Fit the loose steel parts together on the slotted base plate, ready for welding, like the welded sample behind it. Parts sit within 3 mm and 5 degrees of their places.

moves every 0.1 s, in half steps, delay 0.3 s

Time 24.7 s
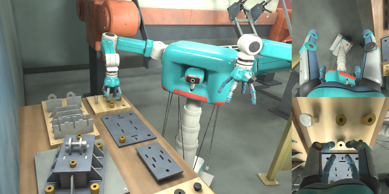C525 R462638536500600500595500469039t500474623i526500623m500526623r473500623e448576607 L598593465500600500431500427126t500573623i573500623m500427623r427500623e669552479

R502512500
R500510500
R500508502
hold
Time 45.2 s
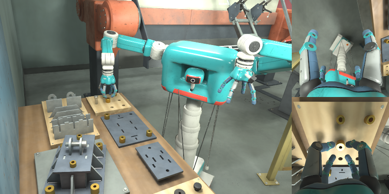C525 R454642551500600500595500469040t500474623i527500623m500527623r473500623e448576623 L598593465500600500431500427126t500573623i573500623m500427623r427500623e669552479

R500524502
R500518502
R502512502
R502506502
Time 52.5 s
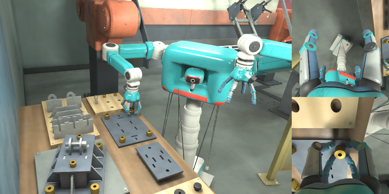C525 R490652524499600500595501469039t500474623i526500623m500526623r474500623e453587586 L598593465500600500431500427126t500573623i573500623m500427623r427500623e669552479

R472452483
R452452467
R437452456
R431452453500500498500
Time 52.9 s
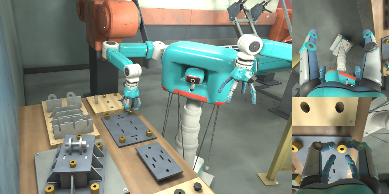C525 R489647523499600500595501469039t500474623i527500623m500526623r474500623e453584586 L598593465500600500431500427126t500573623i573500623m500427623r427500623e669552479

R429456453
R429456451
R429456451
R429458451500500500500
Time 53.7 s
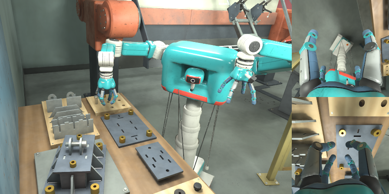C525 R458627502502600501595499469039t500474623i527500623m500526623r473500623e459578576 L598593465500600500431500427126t500573623i573500623m500427623r427500623e669552479

R489504495
R498502500
hold
hold
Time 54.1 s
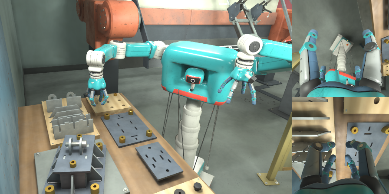C525 R450627496502600501595499469039t500474623i527500623m500526623r473500623e465578566 L598593465500600500431500427126t500573623i573500623m500427623r427500623e669552479

hold
B506500500
B520500500
B534500500
B544500500
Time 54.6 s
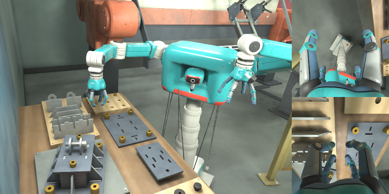C525 R450627496501600501595499469039t500474623i527500623m500526623r473500623e465578566 L598593465500600500431500427126t500573623i573500623m500427623r427500623e669552479

B551500500
B553500500
B550500500
B541500500
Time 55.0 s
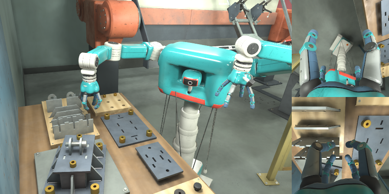C525 R444627486501600500595499469039t500474623i527500623m500526623r473500623e458578554 L593593455500600500431500427126t500573623i573500623m500427623r427500623e662552467

B529500500
B514500500
hold
hold
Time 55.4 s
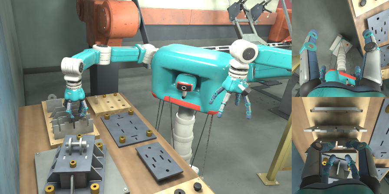C525 R432628467501600501595499469039t500474623i527500623m500526623r473500623e447578536 L581594436500600501431500427126t500573623i573500623m500427623r427500623e651552449

R500498502
hold
hold
hold
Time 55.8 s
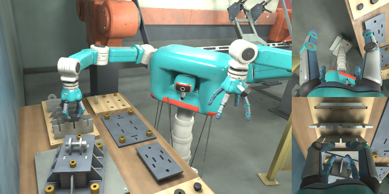C525 R430627463501600500595499469039t500474623i527500623m500526623r473500623e445578533 L579593432500600500431500427126t500573623i573500623m500427623r427500623e649552446

R505500510
R506504516
R503504512
R503504506
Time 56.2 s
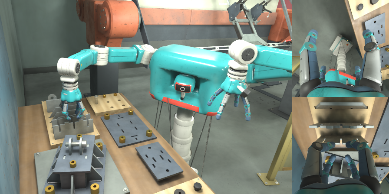C525 R430627463501600501595499469039t500474623i527500623m500526623r473500623e445578534 L579593432500600500431500427126t500573623i573500623m500427623r427500623e649552446

R502508502
R500510502
hold
R502500502
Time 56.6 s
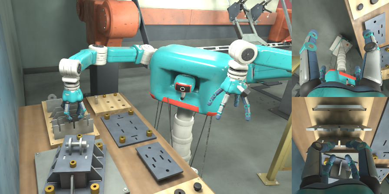C525 R431629465501600500595499469039t500474623i527500623m500526623r473500623e443579536 L579593432500600500431500427126t500573623i573500623m500427623r427500623e649552446

hold
hold
hold
R500512498t500504500i495500500m500496500r505500500
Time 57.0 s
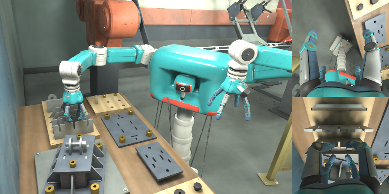C525 R431630465501600501595499469039t500474623i527500623m500526623r473500623e443580536 L579593432500600500431500427126t500573623i573500623m500427623r427500623e649552446

R500528496
R500534498t500504500i495500500
R500532500t500503500i496500500m500496500r503500500
R500524500t500505498i492500497m500492497r508500497
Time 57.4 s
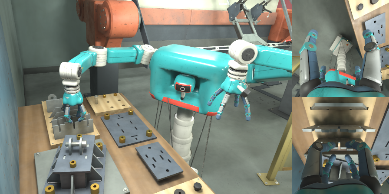C525 R431633465501600501595499469036t500476623i525500623m500525623r475500623e443580536 L579593432500600500431500427126t500573623i573500623m500427623r427500623e649552446

R500516502t500501500i499500500m500498500r502500500
R502506502t500504499i493500498m500494498r507500498
Rt500509496i487500494m500488495r513500494
Rt500501500i498500500m500499500r501500500
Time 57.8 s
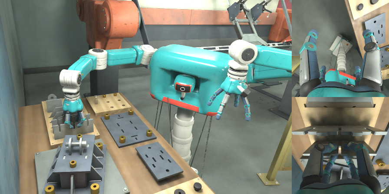C525 R431640464501600501595499469025t500481622i518500622m500519622r481500622e443584535 L579593432500600500431500427126t500573623i573500623m500427623r427500623e649552446

Rt500496502i507500503m500505503r494500503
Ri510500504m500509504r490500504
Ri507500502m500505502r494500502
R500496500i502500501
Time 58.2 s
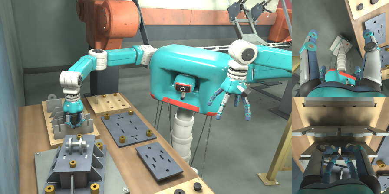C525 R431640464501600501595499469015t500485621i513500621m500514620r487500620e443585536 L579593432500600500431500427126t500573623i573500623m500427623r427500623e649552446

hold
Ri499500500
hold
hold
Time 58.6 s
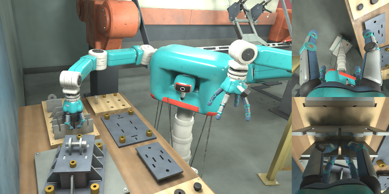C525 R431640464501600501595499469027t500480623i521500624m500520623r479500623e443585535 L579593432500600500431500427126t500573623i573500623m500427623r427500623e649552446

Rt500505500i494500499m500495500r505500500
hold
Rt500505500i494500500m500495500r505500500
Rt500505500i495500500m500495500r506500500
Rt500505500i495500500m500495500r506500500
Rt500505500i494500500m500495500r506500500
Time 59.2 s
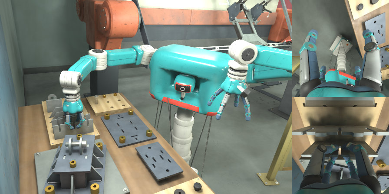C525 R431640464501600501595499469019t500484623i516500623m500517623r483500623e444585535 L579593432500600500431500427126t500573623i573500623m500427623r427500623e649552446

Ri494500500m500495500r506500500
Rt500505497i493500496m500493496r508500496
Rt500513491i480500486m500480487r521500486
Rt500521485i470500476m500470477r530500475
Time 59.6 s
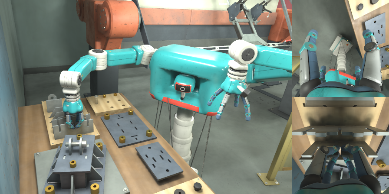C525 R431640464501600501595499469011t500488624i512500624m500513624r488500624e443585535 L579593432500600500431500427126t500573623i573500623m500427623r427500623e649552446

R500488502t500522484i469500474m500470475r531500474
R500476502t500521485
R504454502498500500500
R511434505
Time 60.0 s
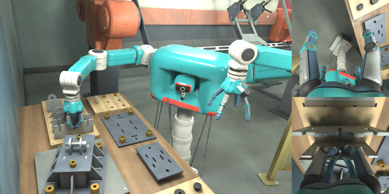C525 R431641464501600501595499469006t500491622i509500623m500510622r490500623e443585535 L579593432500600500431500427126t500573623i573500623m500427623r427500623e649552446

R521418512500494500500
R538416520500484500500
R553426527500476500500
R561442532500468500500
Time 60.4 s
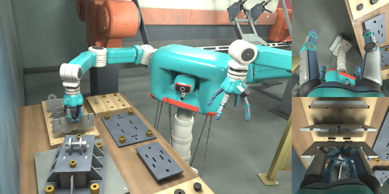C525 R432631465501600500595499469005t500491622i509500623m500510622r491500623e443581536 L579593432500600500431500427126t500573623i573500623m500427623r427500623e649552446

R568452535500464500500
R572460537500464500500
R574462539500464500500
R574464539500464500500
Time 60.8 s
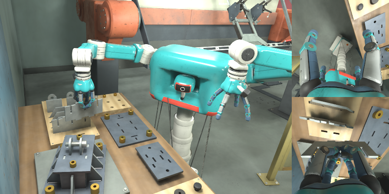C525 R443617470501600500599499490005t500491622i509500623m500510622r491500623e440573542 L579593432500600500431500427126t500573623i573500623m500427623r427500623e649552446

R574464537500464500500
R574464537502464498500
R574462537502464498500
R574464537500464500500
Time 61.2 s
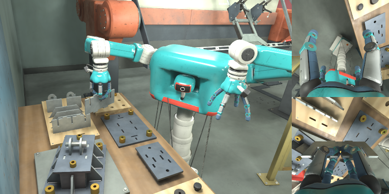C525 R459610479500600500598500517005t500491622i509500623m500510622r491500623e438570547 L579593432500600500431500427126t500573623i573500623m500427623r427500623e649552446

R574464539500462500500
R574466539500464500500
R574478537500464500500e512470497
R574498537500464500500e512474495
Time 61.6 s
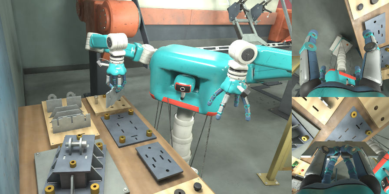C525 R475603487500600500590500544005t500491622i509500623m500510622r491500623e439566548 L579593432500600500431500427126t500573623i573500623m500427623r427500623e649552446

R561524532500464500500e507498489
R540554522500464500500e497526488
R519574512500464500500e493542489
R506580503500464498500e491546493
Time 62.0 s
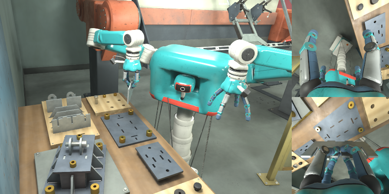C525 R491601495500600500574500567005t500491622i509500623m500510622r491500623e441561546 L579593432500600500431500427126t500573623i573500623m500427623r427500623e649552446

R502580502502462498500
R502578502500462500500
R500570502498468500500t500520486i469500474m501471476
R500556504500476500500
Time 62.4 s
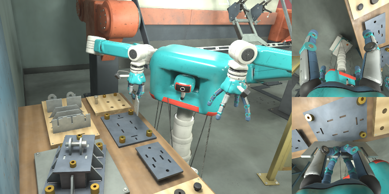C525 R495619496501600500552500585005t500491622i509500623m500510622r491500623e440569544 L579593432500600500431500427126t500573623i573500623m500427623r427500623e649552446

R502536502500486500500
R502518502
R500506502
R500500502
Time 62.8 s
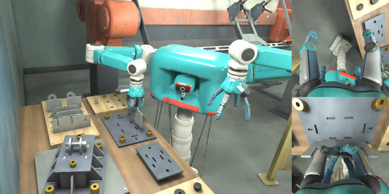C525 R495634497501600500532500595005t500491622i509500623m500510622r491500623e439579543 L579593432500600500431500427126t500573623i573500623m500427623r427500623e649552446

hold
hold
R500494502
R498498502500498500500
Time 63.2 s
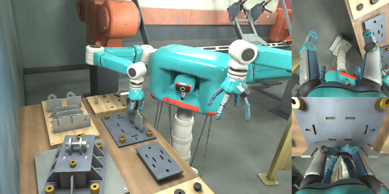C525 R495637496501600500531500595005t500491622i509500623m500510622r491500623e439581543 L579593432500600500431500427126t500573623i573500623m500427623r427500623e649552446

R496502500502498498500
R496504500
R498504502
R500504502
R502504502
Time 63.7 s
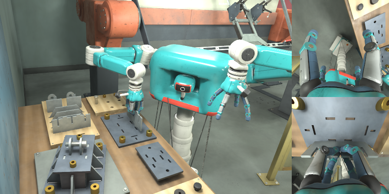C525 R494638496502600501530499595005t500491622i509500623m500510622r491500623e438582543 L579593432500600500431500427126t500573623i573500623m500427623r427500623e649552446

R502506502
R502506502
R500504502
R500504502
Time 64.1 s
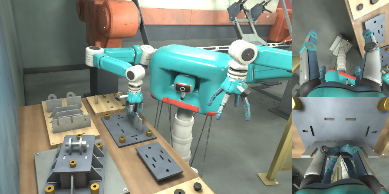C525 R494640496502600501531499595005t500491622i509500623m500510622r491500623e438583543 L579593432500600500431500427126t500573623i573500623m500427623r427500623e649552446

R500502502
hold
hold
R500494502
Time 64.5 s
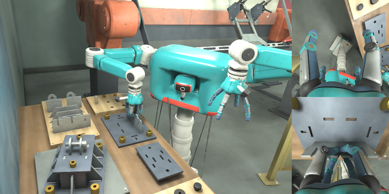C525 R494642496502600501531499595006t500491622i509500622m500510622r491500623e438585543 L579593432500600500431500427126t500573623i573500623m500427623r427500623e649552446

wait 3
R500498502t500513492i478500484m501479486r522500485
Rt500503498i494500497m500495497r506500497
Rt500499500i501500500m500501500r499500500
Rt500498500i502500500m500502500r498500500
Rt500497500i503500500m500503500r497500500
Rt500495500i506500500m500505500r494500500
Rt500491500i509500500m500508500r491500500
Rt500493501i508500500m500508500
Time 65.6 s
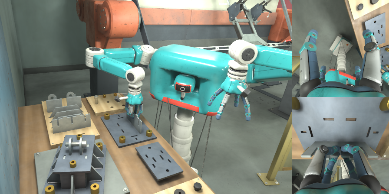C525 R494642496502600501531499595011t500488622i512500623m500512623r488500623e438585543 L579593432500600500431500427126t500573623i573500623m500427623r427500623e649552446

Ri505500500m500505501r496500500
Ri502500500
R502490500
R502472500m500499500
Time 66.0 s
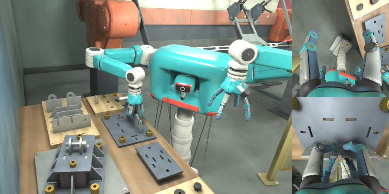C525 R494642497502600501531499595026t500480623i519500623m500520622r480500623e438585543 L579593432500600500431500427126t500573623i573500623m500427623r427500623e649552446

R500454500500504500500
R498450500500514500500
R492450499500524500500
R481448496500530500500
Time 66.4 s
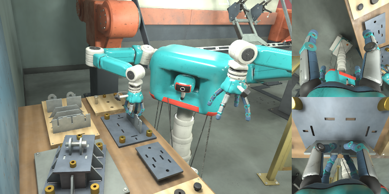C525 R494639496502600501531499595028t500479623i520500623m500521623r480500623e438583543 L579593432500600500431500427126t500573623i573500623m500427623r427500623e649552446

R469448491500534500500
R456458486500536500500
R446472485500536500500
R440484484500536500500
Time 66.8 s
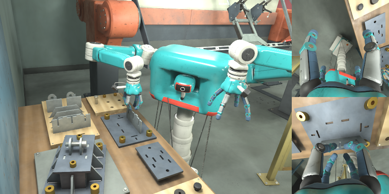C525 R491628495502600500548499587028t500479623i520500623m500520623r480500623e438577545 L579593432500600500431500427126t500573623i573500623m500427623r427500623e649552446

R438492482500536502500
R438498482500536502500
R438500484500536500500
R438500484500536500500
